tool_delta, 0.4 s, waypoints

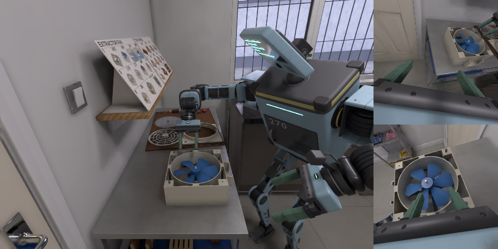R -19 456 723, -5 73 -69, -100 0 7, 60. L 208 386 353, -71 64 28, 36 -1 93, 110. Base. Camera 606, -3 43 90, 100 6 0

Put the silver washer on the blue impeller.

R419551417460499541500 L500500500500500500500 B500500500
